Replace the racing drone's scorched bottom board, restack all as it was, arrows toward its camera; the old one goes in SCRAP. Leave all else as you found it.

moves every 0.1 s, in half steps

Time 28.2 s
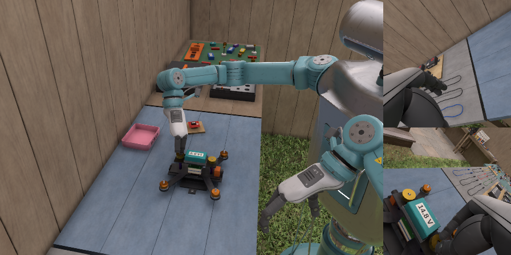C534 R490656452500600504503504400000t513536625i516555625m506544574e537619518 L549629361500600500597500525096t515512623i521394624m504394625e596608303

R498498500498612502500
R498498498496604501500
R500500498498600502500e518484531
R500500500498602500500
R498500500498604500500
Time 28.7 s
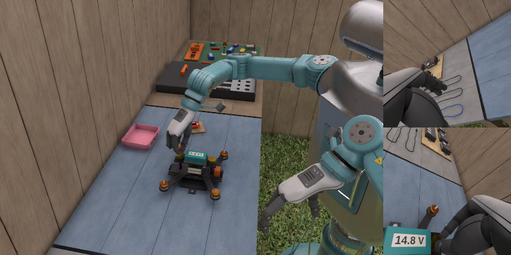C534 R490656452502600502420503440000t515538625i516556625m506544574e544617529 L549629361500600500597500525096t515512623i521394624m504394625e596608303

R498500502500610500500
R498498502500618502500
R498498502500622502500e458506423
R498500502502620502500
R500506500502588502500
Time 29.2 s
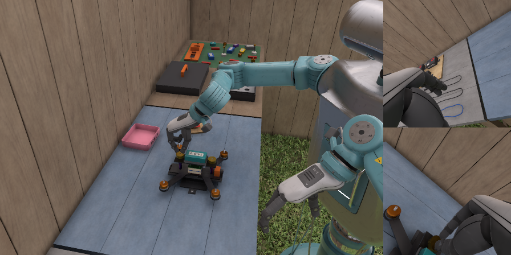C534 R490655452501600500408501538000t515538625i516556625m506544574e536619514 L549629361500600500597500525096t515512623i521394624m504394625e596608303

R502516500
R500516502500474498500
R500512502501418496500
R500512500503388496500t500501499i500500501
R502512500502378498500
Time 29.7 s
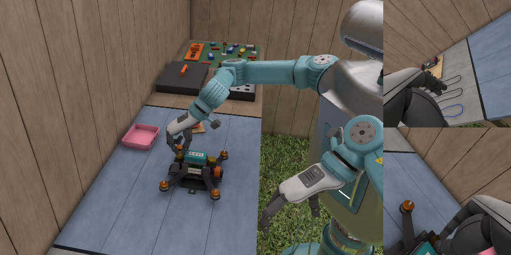C534 R490656452502600501401502489000t516537625i516555625m506544574e539619520 L549629361500600500597500525096t515512623i521394624m504394625e596608303

R502512500500380498500
R504512501500386498500i499502501
R502514500500392498500
R502514500498396498500
R502514502501396496500i500503500
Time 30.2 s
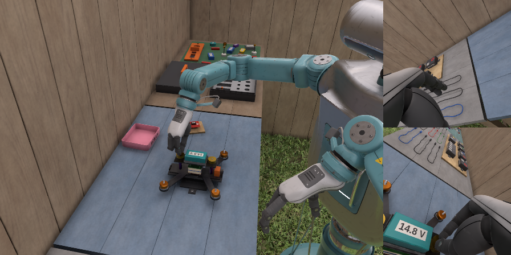C534 R490656452500600502455502411000t515538624i516554626m506544574e544618529 L549629361500600500597500525096t515512623i521394624m504394625e596608303

R502514502500394498500
R502514500500390498500i500504500
R502512502500384498500
R502512502500382498500i499504501
R502504500500416498500
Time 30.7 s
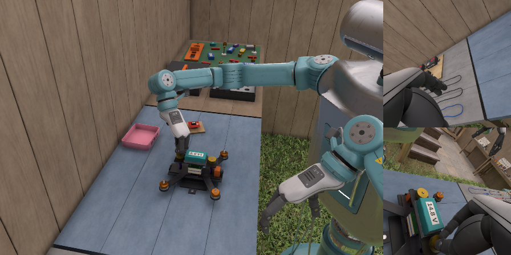C534 R491656452500600501550501413000t516538624i516555625m506544574e534618511 L549629361500600500597500525096t515512623i521394624m504394625e596608303

R502494500500466498500t500499501e486484470
R500494500500530500500i499504502
R498494502502586502500i500500501
R498498502500612502500i501498500
R498498500498616502500i501497499e548496588
